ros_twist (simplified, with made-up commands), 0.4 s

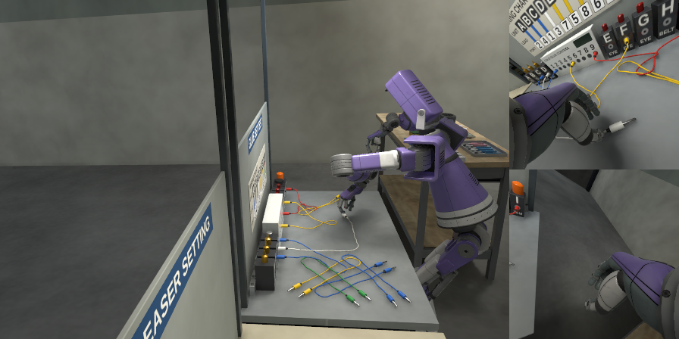R 459 -352 224, 0 0 -100, 98 -18 0, 26, tips 15 26 124, 24 67 125, 6 67 125, -10 40 66. L 395 150 54, 4 -3 -100, -53 -85 0, 26, tips 15 -26 124, 24 -67 125, 6 -67 125, -10 -40 66. Base. Camera -361 1843 899, 59 -75 -32, -80 -60 -5

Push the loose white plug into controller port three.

right_twist: {linear: {x: 0.000, y: 0.000, z: 0.000}, angular: {x: 0.00, y: 0.00, z: 0.00}}
right_gripper: {position: 0.026}
right_thumb: {thumb_x: 0.000, thumb_y: 0.000, thumb_z: 0.000}
right_index: {index_x: 0.000, index_y: 0.000, index_z: 0.000}
right_middle: {middle_x: 0.000, middle_y: 0.000, middle_z: 0.000}
right_ring: {ring_x: 0.000, ring_y: 0.000, ring_z: 0.000}
left_twist: {linear: {x: 0.000, y: 0.000, z: 0.000}, angular: {x: 0.00, y: 0.00, z: 0.00}}
left_gripper: {position: 0.026}
left_thumb: {thumb_x: 0.000, thumb_y: 0.000, thumb_z: 0.000}
left_index: {index_x: 0.000, index_y: 0.000, index_z: 0.000}
left_middle: {middle_x: 0.000, middle_y: 0.000, middle_z: 0.000}
left_ring: {ring_x: 0.000, ring_y: 0.000, ring_z: 0.000}
cmd_vel: {linear: {x: 0.005, y: -0.013}, angular: {z: -0.021}}
